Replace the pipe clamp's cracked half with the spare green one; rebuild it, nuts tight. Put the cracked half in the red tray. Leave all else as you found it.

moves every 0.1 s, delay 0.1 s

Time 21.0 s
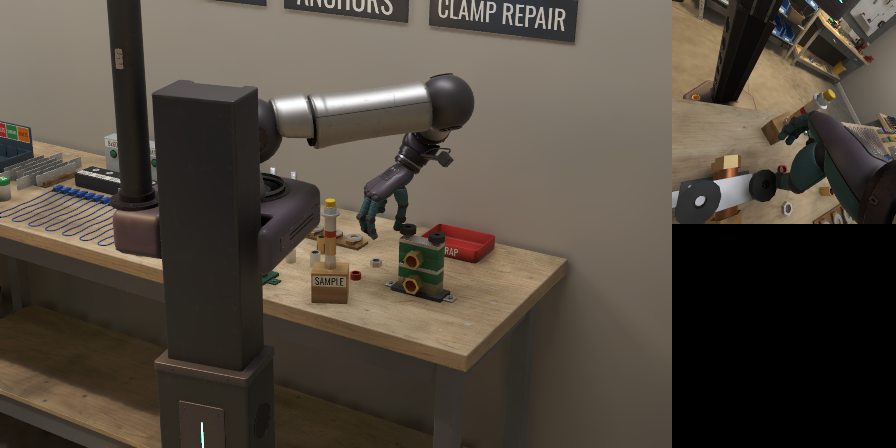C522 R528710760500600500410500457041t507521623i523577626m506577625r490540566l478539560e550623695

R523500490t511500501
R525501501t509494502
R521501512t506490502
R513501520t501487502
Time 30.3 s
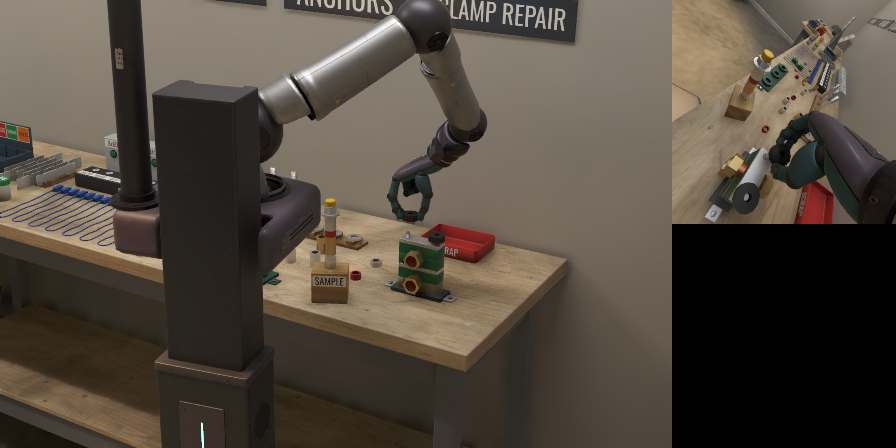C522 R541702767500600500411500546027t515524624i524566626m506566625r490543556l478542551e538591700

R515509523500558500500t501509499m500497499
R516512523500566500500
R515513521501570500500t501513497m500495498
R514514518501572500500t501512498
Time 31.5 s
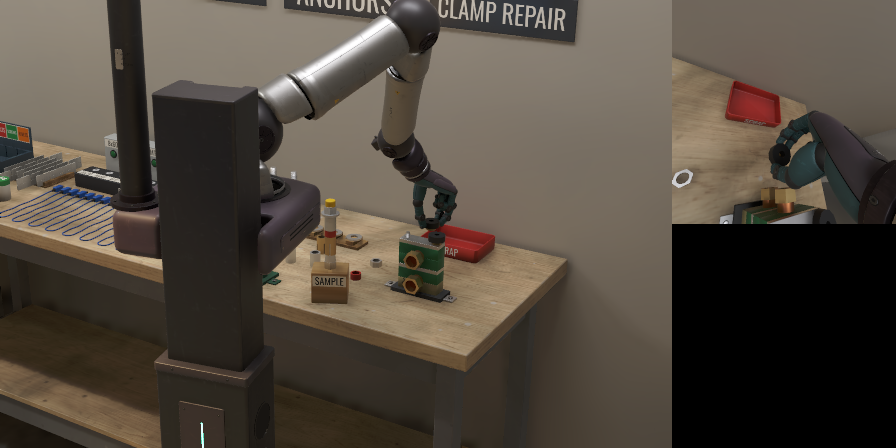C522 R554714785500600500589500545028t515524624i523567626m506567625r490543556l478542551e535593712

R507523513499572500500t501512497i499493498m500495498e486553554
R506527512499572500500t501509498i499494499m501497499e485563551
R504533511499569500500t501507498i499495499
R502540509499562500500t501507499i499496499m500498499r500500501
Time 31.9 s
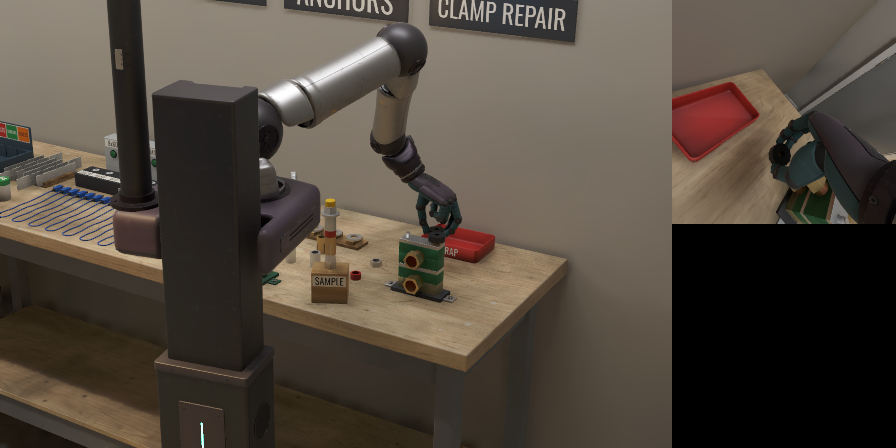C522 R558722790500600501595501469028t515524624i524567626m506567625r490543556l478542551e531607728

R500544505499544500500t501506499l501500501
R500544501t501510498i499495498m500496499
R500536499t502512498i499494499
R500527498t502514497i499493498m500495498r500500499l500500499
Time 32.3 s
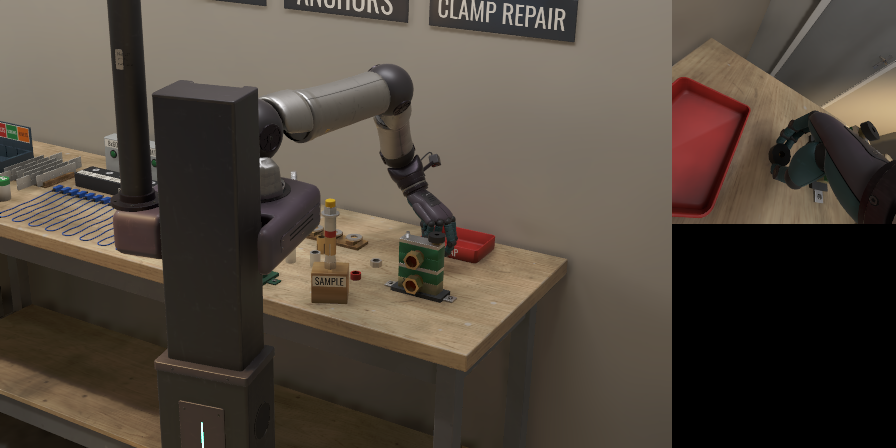C522 R558735792499600500571500430028t515523624i523567625m506567625r490543557l478542552e526629739

R500516499t502515497i499492498m500494498
Rt501512497
Rt501511498i499493499m500495499
Rt501510498m500496499
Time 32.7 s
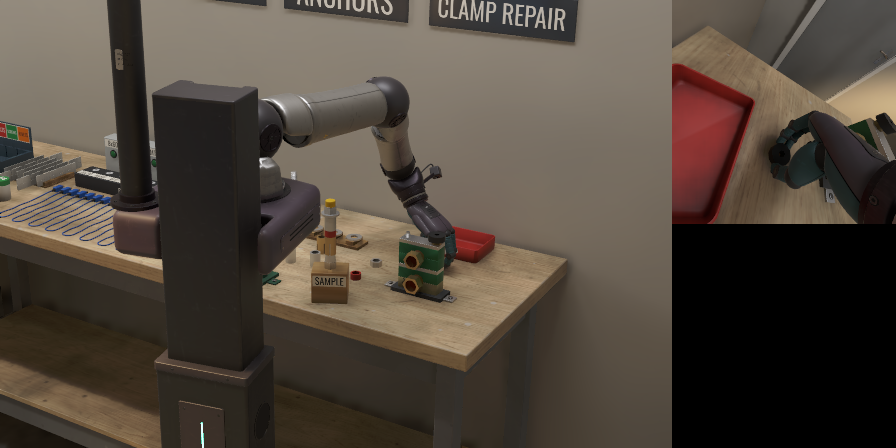C522 R558741792500600500570500429027t515524624i523567626m506567625r490543556l478542551e524636741

Ri499494499
Rt501508498i500495498m500497499
Rt501505499i500497499m500498499
Rt500502500i500499500m500499500
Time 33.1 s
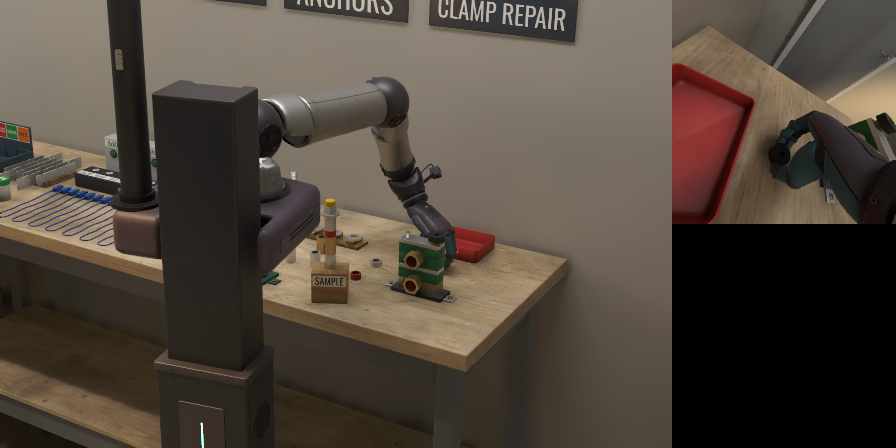C522 R558741792500600500570500429028t515523624i524567626m506567625r490543556l478542551e524636741

Rt500499500i499501500m500501500
Rt500497500i499503500m500503500
Rt500496500i500505500m500505500
Rt500492500i500511500m500510500r500500503l500498504
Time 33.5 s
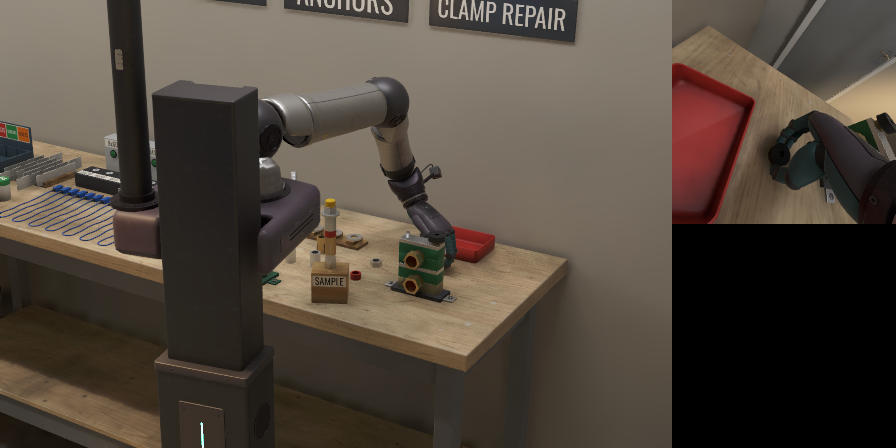C522 R558741792500600500570500429034t515520624i523570626m506570625r490543556l478542551e524636741

Rt500496500i500508500m500508500r500499504l500499503
Rr500498507l501498506
Rm500501500l501499504
Ri500499500r500501503l500500503
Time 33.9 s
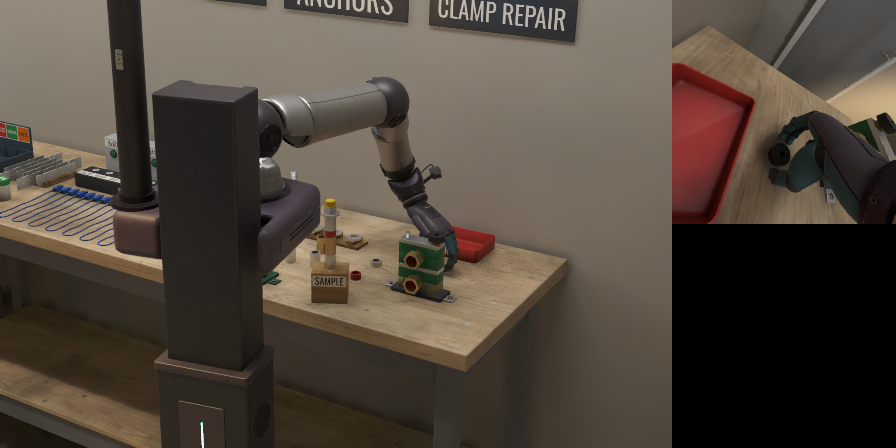C522 R558741792500600500570500429046t515516624i523578626m506578625r490541563l479539557e524636741

R499497499r500500502l500500502
R499485499r500500502
R500471498500503500500
R500457496500514500500r500499501l501500501
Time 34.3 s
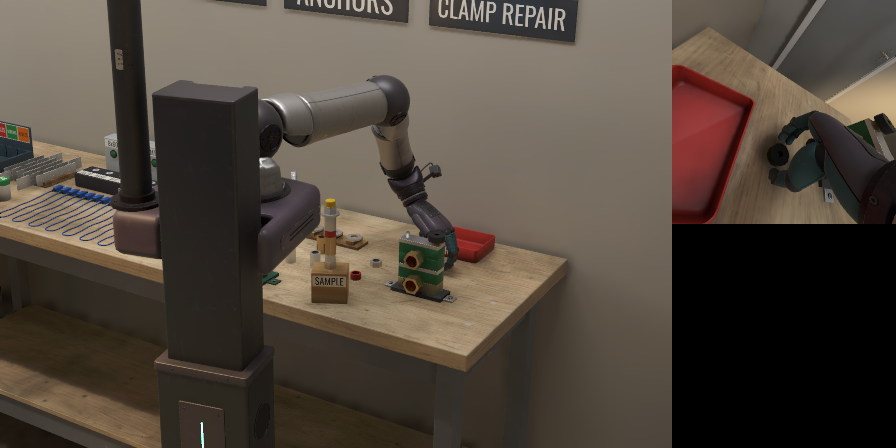C522 R558738792500600500570500428046t515516624i523577626m506578625r490541565l478539559e525633740

R499449493500529500500
R498450488500547500500
R498456483500561500500
R497463480500570501500
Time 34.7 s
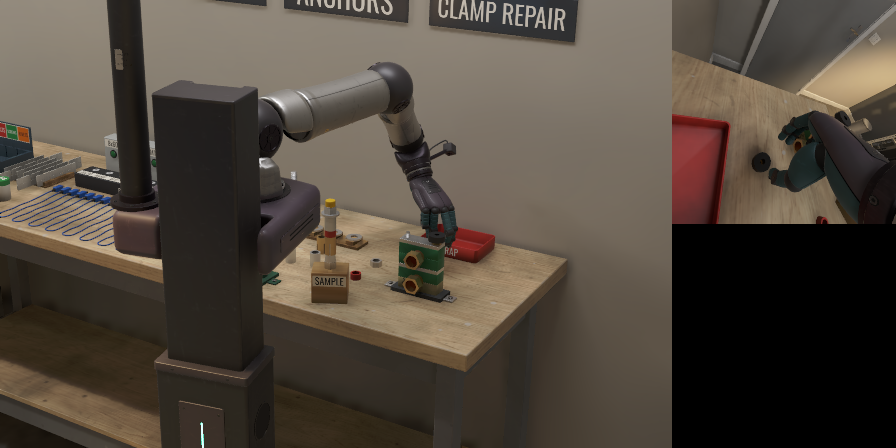C522 R558723789500600501535500406046t515516624i523577626m506578625r490540566l479539560e526629739

R497468478500574501500
R496472477500576501500
R496475476499576501500
R497477475499576501500
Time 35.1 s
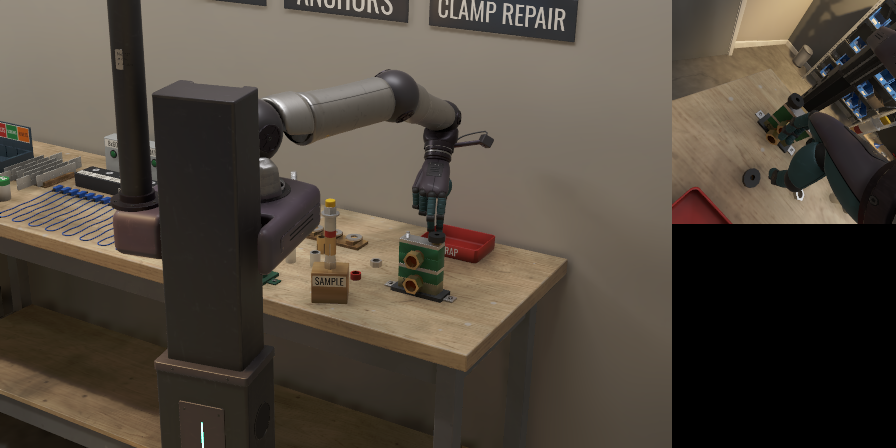C522 R557714783501600501456501410046t515516624i523577626m506578625r490540566l479539560e531632734

R497478475499576501500
R497479475500577501500
R496480474500577501500e544482409
R496480474500577501500e538488394
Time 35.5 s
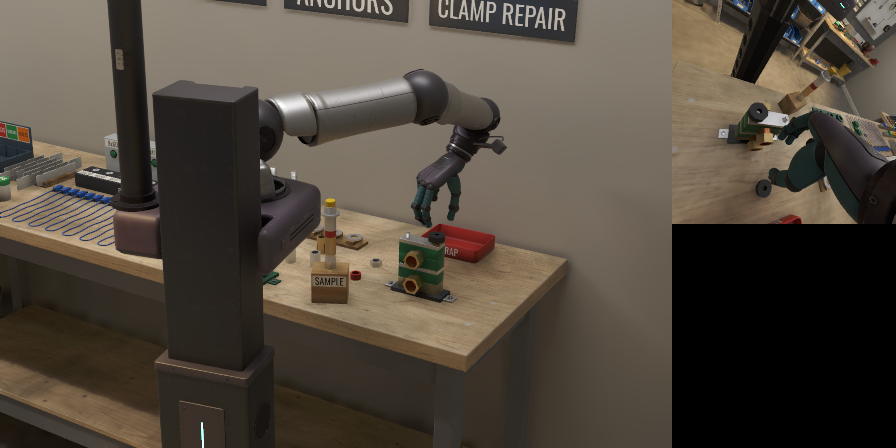C522 R557708776501600500408501461046t515516624i523577626m506578625r490540566l479539560e541628720

R495479474500577501500e528489386
R495478472501577501500e516482386
R495479470501576501500e504480389
R494484467502572501500
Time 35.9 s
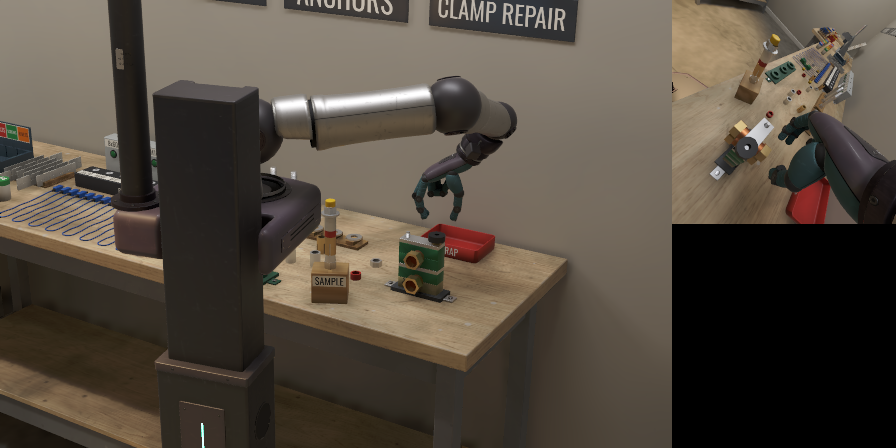C522 R556702768502600499409502542046t515516624i523577626m506578625r490540566l479539560e551623687

R493492467502565501500
R494507473502553501500
R495522481502540501500
R497530489501525500500
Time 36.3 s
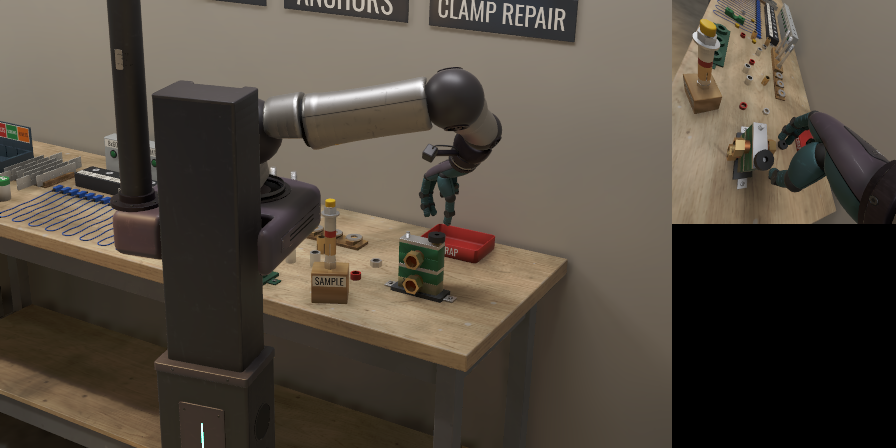C522 R555702758500600499461501592046t515516624i523577626m506578625r490540566l479539560e548611658

R498530495
R498521498
R498512499500502500500
hold
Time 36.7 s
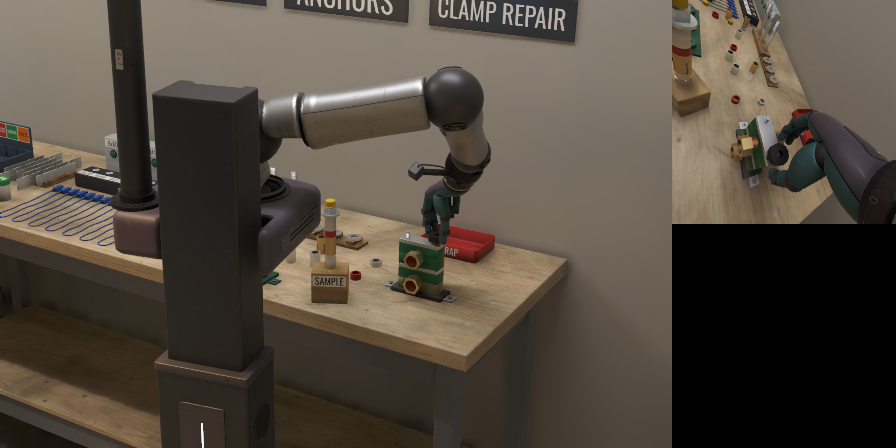C522 R554710756500600500471500596046t515516624i523577626m506578625r490540566l479539560e548612658

hold
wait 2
Rt500505500i501494500m500495500
R499499500500499500500
Rt500505500i500493500m500495500
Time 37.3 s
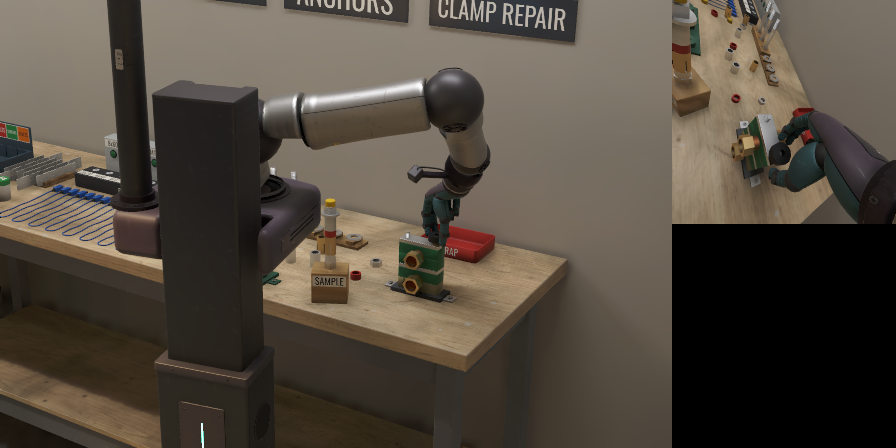C522 R554711756500600500472500596041t515518624i524574626m506575626r490540566l479539560e548612658

R499499500500498500500t500504500i500493500m500495500
R499499499500493500500t500504500i500493500m500495500
R499499499500486500500t500504500i500497499m500494500
R499500499500474500500t500499500m500494500
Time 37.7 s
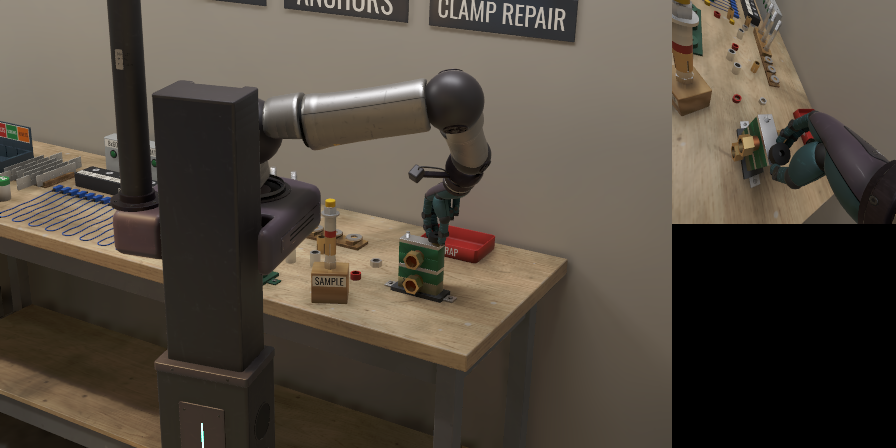C522 R554710756500600499468500595030t515523625i524568626m506569626r490540566l479539560e549615658

R499500499500462500500t500508498i499491498m500496498
R499500499500448500500t502527491i498482495m499488494r500501498l500500498
R498499498500438500500t504542482i496475491m499481490r500500497
R498499498500432500500t506545478i495472489m499479489r500500497l501500497
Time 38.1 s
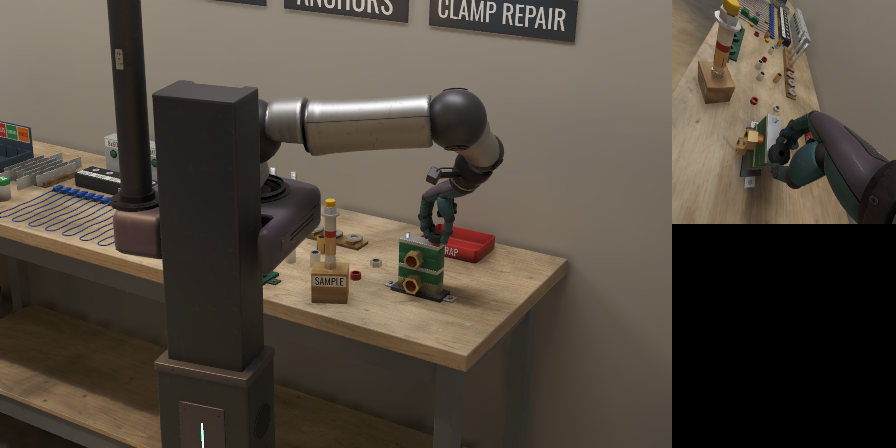C522 R554711757500600499438501578026t515525624i525567626m506566625r490540565l479539559e550622661

R499499498500430501500t505537484i496475491m500483492r500500497
R499499499500434501500t504533487i500477492m500485494r500500497l501501497
R499498498500442501500t503537484i502473490m501483493r500500497
R499498498500455500500t504541480i498472489m500481491r500500497l500500498
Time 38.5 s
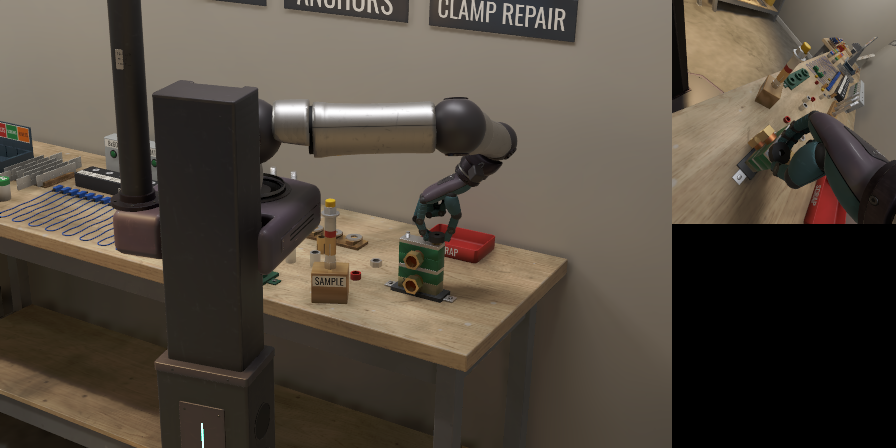C522 R554711757500600500400500508025t515526624i523568626m506565624r490540561l479540555e552630683

R499499498499468500500t505543479i496471488m499480490r500501497l500500498
R499499498499481500500m498479490l500500498
Rt506540481i498473489m499481491r500501498l500501498
Rt506536484i499475491m501484493r499501498
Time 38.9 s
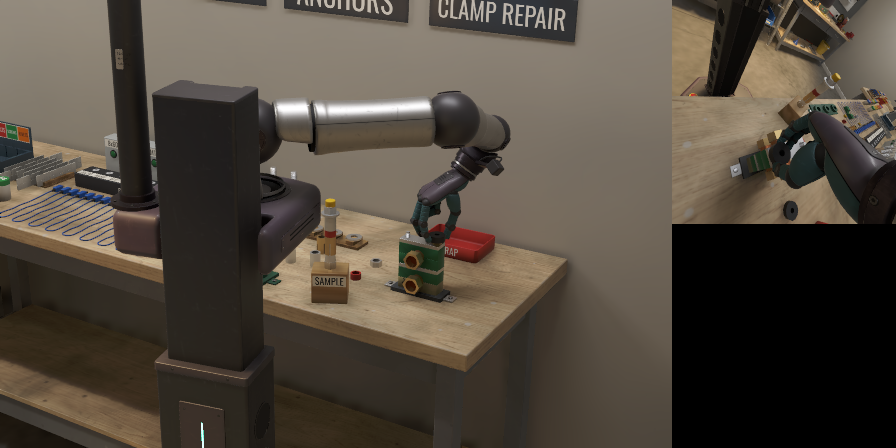C522 R554711757500600500404500474024t513526624i522567626m504565624r491541558l479540553e551630690

Rt506537484l500501499
Rt507541480i496473489m500481491r499501499l500501499
Rt509543479m499480491r500502499
Rt508534487i497479493m499485494r500501500
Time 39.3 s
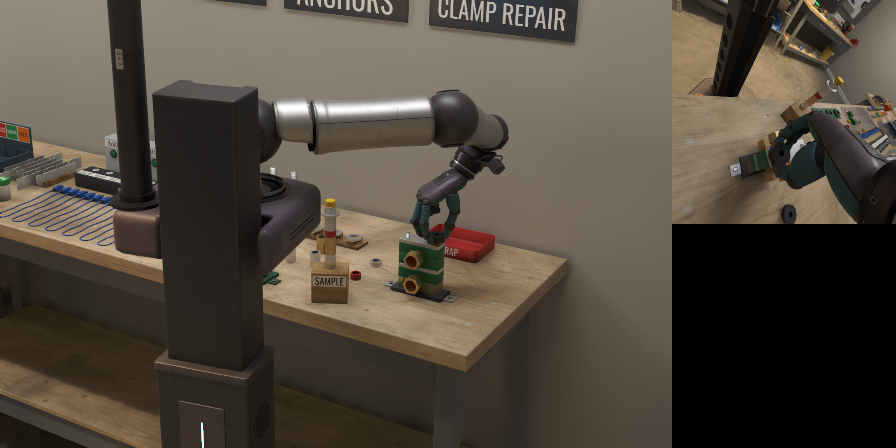C522 R554711757500600500404500471024t511526624i524566626m506565625r490542556l478541551e551630691

Rt502512497i503491498m501495498
Rt499499500i504500500m501501500r500499500l500499501
Rt499497500i503502500m501503500r500499500
Rt500496500i502504500m501505500
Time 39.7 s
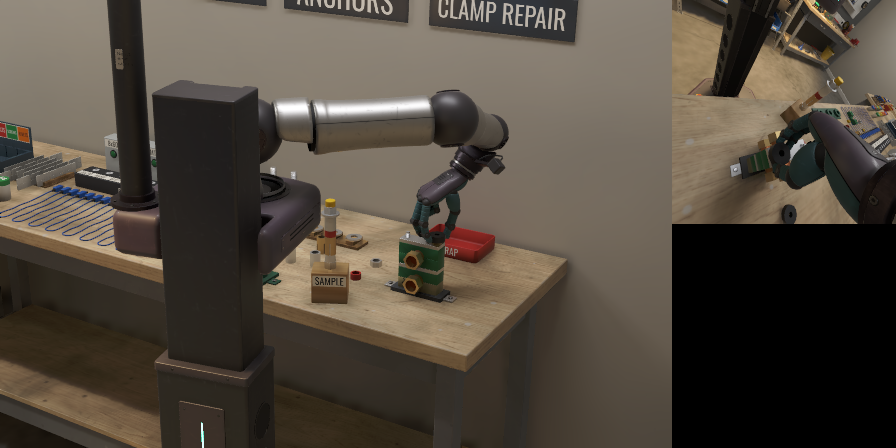C522 R554710757500600500404500472027t512525624i524567626m506566625r490542556l478541551e551629691

Rt502490500i501512499m501513500r500499504l500500502
Rt503492500i499509499m501513500l501499505
Rt502496500m500506500r500499507
Ri499500500m500499500
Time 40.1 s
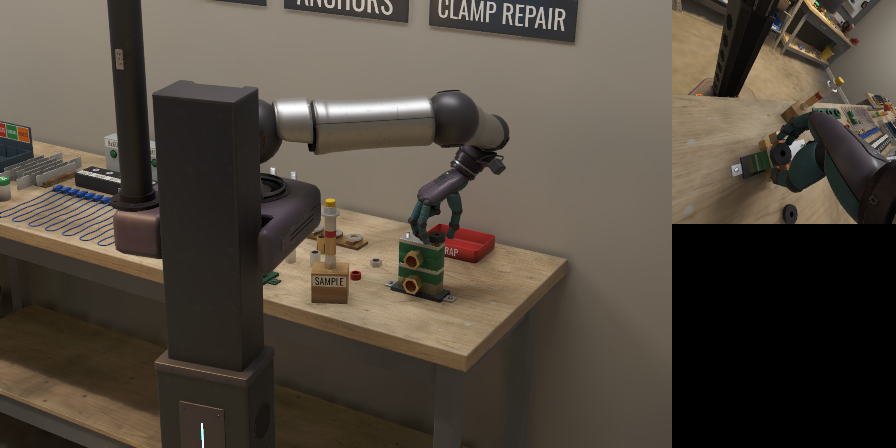C522 R554711756500600500404500472046t513516624i525577625m507579625r490541559l478540554e551629690

Rt501501500r500500504l500500502
Ri499499500r500500502l500500502
Rr500500502
Rl500500501
Rl500500501
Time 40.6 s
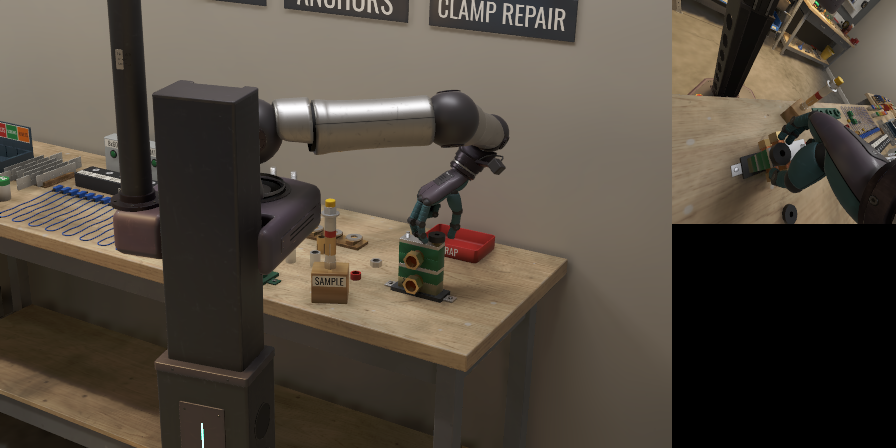C522 R554711756500600500404500472046t515516624i524577625m507578625r490540566l478540558e551629691

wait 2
R493500499l501499501
R487501500
R483501504
R480501507
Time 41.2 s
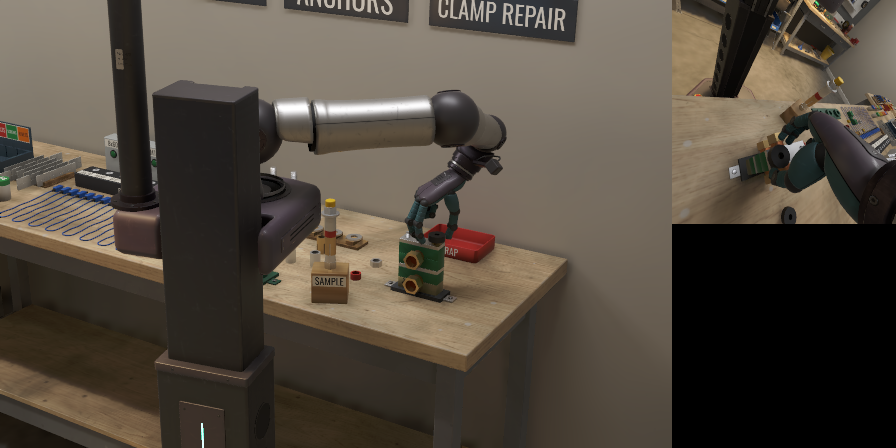C522 R552711757500600500404500472047t515515624i524577625m507578625r490540566l479539560e551629690

R477500507
R474499503t500504500
R474499494t500508500
R478499485t502510500
